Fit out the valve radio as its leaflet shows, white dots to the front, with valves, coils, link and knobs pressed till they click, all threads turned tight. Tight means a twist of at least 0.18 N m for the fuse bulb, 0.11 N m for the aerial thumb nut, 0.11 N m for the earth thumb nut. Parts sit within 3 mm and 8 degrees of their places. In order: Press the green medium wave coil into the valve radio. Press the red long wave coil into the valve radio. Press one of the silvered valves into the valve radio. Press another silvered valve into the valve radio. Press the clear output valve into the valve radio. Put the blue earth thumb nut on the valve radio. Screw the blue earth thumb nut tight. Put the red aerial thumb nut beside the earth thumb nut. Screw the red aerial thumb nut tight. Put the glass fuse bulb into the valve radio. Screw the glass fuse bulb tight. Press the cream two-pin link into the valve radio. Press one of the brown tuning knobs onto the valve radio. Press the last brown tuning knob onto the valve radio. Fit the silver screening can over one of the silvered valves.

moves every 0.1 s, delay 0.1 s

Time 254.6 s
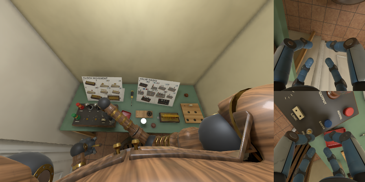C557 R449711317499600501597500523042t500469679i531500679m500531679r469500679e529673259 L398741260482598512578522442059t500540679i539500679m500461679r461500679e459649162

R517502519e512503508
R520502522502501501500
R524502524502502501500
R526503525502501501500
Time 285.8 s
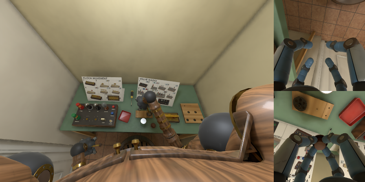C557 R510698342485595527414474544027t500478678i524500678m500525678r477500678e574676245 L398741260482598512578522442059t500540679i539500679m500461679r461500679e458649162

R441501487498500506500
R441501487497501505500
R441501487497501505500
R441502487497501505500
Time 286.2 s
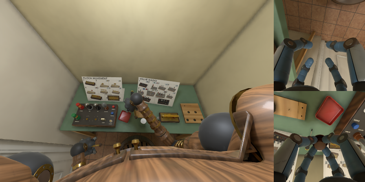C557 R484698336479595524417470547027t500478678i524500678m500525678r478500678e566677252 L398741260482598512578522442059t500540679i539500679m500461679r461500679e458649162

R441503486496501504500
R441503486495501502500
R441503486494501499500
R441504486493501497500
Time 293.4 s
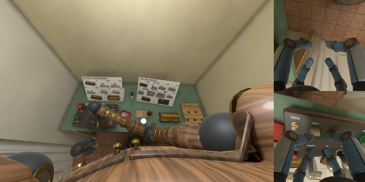C557 R423707315478597510421476556043t500469678i532500679m500532679r468500679e527671273 L398740260482598512578522442059t500540679i539500679m500461679r461500679e459649162

R555498499505501507500
R558498500503501502500
R559498499502502499500
R560499499501502498500
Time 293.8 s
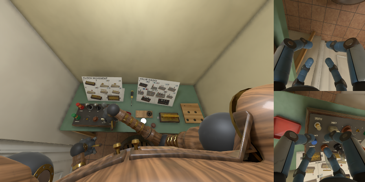C557 R446705315469594516424466555043t500469678i532500679m500532679r468500679e552677261 L398741260482598512578522442059t500540679i539500679m500461679r461500679e458649162

R560499499501502497500
R560499499501502496500
R559500497501502496500e539494477
R559501496501502496500e541492476
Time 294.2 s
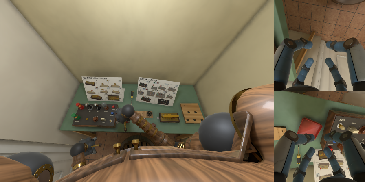C557 R472705315473595518424467557043t500469678i532500679m500532679r468500679e569677249 L398741260482598512578522442059t500540679i539500679m500461679r461500679e458649162

R559502494501502496500e541489473
R560504493501502496500e541487471
R559505492501502496500e541484469
R558505491501502496500e540481469
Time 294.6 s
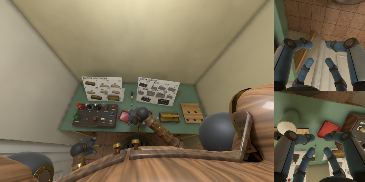C557 R498706312478595520424470558043t500469678i532500679m500532679r468500679e588672238 L398741260482598512578522442059t500540679i539500679m500461679r461500679e458649162

R557505491499502494500e532481474
R556506492495502491500e522485481
R555511492491501489500e512491490
R552518493488501489500
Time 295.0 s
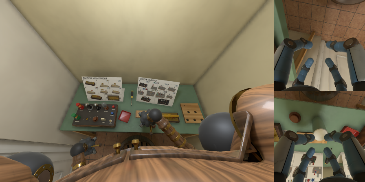C557 R523709309488598516423480561043t500469678i532500679m500532679r468500679e602664226 L398741260482598512578522442059t500540679i539500679m500461679r461500679e458649162

R546528494488501491500
R539537495490500493500
R526541497494500496500
R513538498
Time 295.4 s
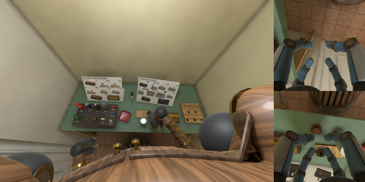C557 R542722305499600501422499563043t500469678i532500679m500532679r468500679e605661222 L398740260482598512578522442059t500540679i539500679m500461679r461500679e458649162

R505526499
R501512500
R500504500
hold
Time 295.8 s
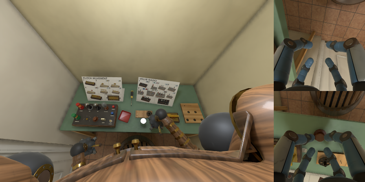C557 R545732305500600500422500563043t500469678i532500679m500532679r468500679e606661221 L398740260482598512578522442059t500540679i539500679m500461679r461500679e458649162

hold
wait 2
R499500500
R498500501
R498500501
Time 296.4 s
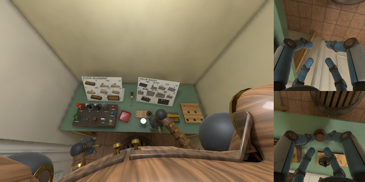C557 R545732305500600500422499563043t500469678i532500679m500532679r468500679e606660221 L398740260482598512578522442059t500540679i539500679m500461679r461500679e458649162

hold
hold
R499512500
R499523499499500499500
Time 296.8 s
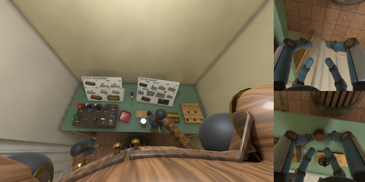C557 R544732305500600500422499563043t500469678i532500679m500532679r468500679e606661221 L398740260482598512578522442059t500540679i539500679m500461679r461500679e458649162

R499524499e501501504
R500518500
R500512500
R500507500
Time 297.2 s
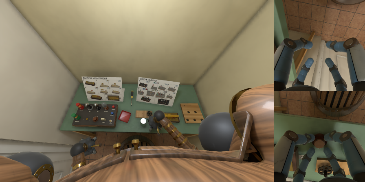C557 R544742305501600499422501563043t500469678i532500679m500532679r468500679e605661223 L398741260482598512578522442059t500540679i539500679m500461679r461500679e458649162

hold
hold
hold
Rt500504500i495500500m500495500r505500500
hold
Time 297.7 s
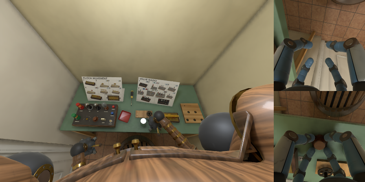C557 R544743305500600499422501563043t500469678i532500679m500531679r468500679e605661223 L398741260482598512578522442059t500540679i539500679m500461679r461500679e458649162

Rt500504500i495500500m500495500r505500500
Rt500504500i495500500m500495500r505500500
Rt500504500i495500500m500495500r505500500
Rt500504501i495500500m500495500r505500500
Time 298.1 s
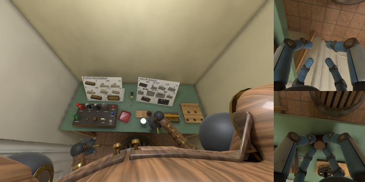C557 R544743305500600499422501563032t500474679i526500679m500526679r474500679e605661223 L398741260482598512578522442059t500540679i539500679m500461679r461500679e458649162

Rt500502499i496500498m500496498r504500498
R500501500t500507496i487500493m500487493r513500493
Rt500513492i479500488m500479488r521500488
Rt500515492i477500487m500477487r523500487
